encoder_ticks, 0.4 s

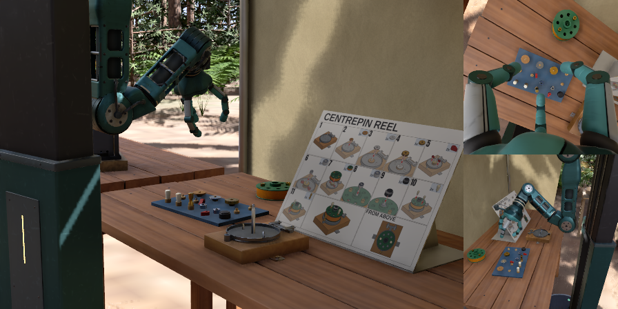R joints 16 -10 141 49 -102 103, 380 19 224, 42 2 -91, -22 -97 -12, 76, tips 0 -46 152, 40 23 153, -40 23 153. Torso joints 826. Base. Camera -945 -1216 477, 74 64 -18, 65 -76 1
2232,1934,3655,2609,889,3218,76,0,-46,152,40,23,153,-40,23,153,826,0,0,2048

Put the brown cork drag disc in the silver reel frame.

2233,1934,3655,2610,889,3217,76,0,-46,152,40,23,153,-40,23,153,826,0,0,2162
